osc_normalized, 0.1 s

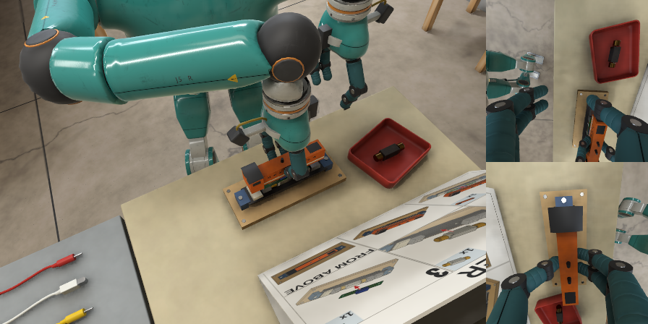R 480 116 942, -2 0 -100, -96 -30 2, 18, tips 0 -16 145, 12 19 147, -12 19 147. L 367 224 980, 0 -1 -100, 95 31 0, 55, tips 0 37 145, 12 -35 147, -12 -35 147. Base. Camera 786 51 1423, -55 0 -83, 13 99 -9

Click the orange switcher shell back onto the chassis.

[0.005, -0.002, -0.011, 0.000, 0.000, 0.000, 0.95, 0.000, 0.000, 0.000, 0.000, 0.000, 0.000, 0.000, 0.000, 0.000, 0.000, 0.000, 0.000, 0.000, 0.000, 0.000, 0.14, 0.000, 0.000, 0.000, 0.000, 0.000, 0.000, 0.000, 0.000, 0.000, 0.000, 0.000, 0.000]
